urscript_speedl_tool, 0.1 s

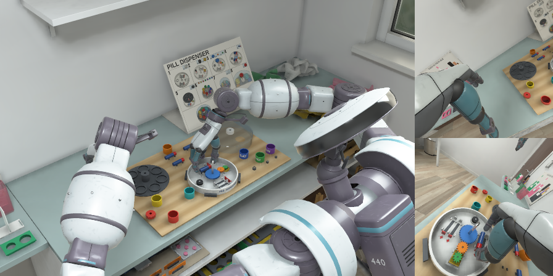R -11 1097 1327, 1 100 -1, -78 0 -63, 35, tips 21 20 153, 21 95 155, 9 54 93. L -268 860 968, 0 100 0, 65 0 -76, 119, tips 22 14 152, 30 -130 154, 6 -130 154. Base. Camera 1147, 0 59 80, 100 0 0

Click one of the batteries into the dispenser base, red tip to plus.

speedl(in_tool([0.000, -0.001, -0.046, 0.00, 0.00, 0.00]), a=5) # right
rq_move(185) # right
set_thumb([0.001, 0.018, 0.000]) # right
set_index([0.005, -0.020, 0.000]) # right
set_middle([0.000, 0.000, 0.000]) # right
speedl(in_tool([0.000, 0.000, 0.000, 0.00, 0.00, 0.00]), a=5) # left
rq_move(0) # left
set_thumb([0.000, 0.000, 0.000]) # left
set_index([0.000, 0.000, 0.000]) # left
set_middle([0.000, 0.000, 0.000]) # left
set_base([0.000, 0.000, 0.00])
